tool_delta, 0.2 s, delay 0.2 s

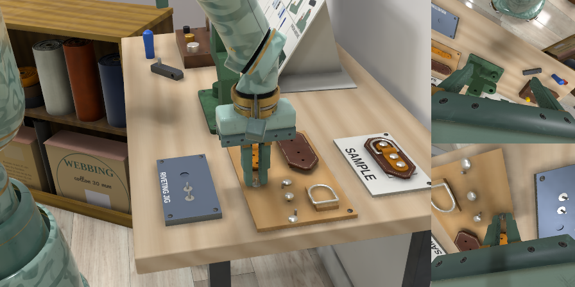R 43 482 686, 0 100 0, -99 0 -17, 13. L -128 266 964, 0 100 0, -42 0 91, 110. Camera 499, -2 52 85, 100 4 0

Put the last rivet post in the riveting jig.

R500500500500500500487 L500500500
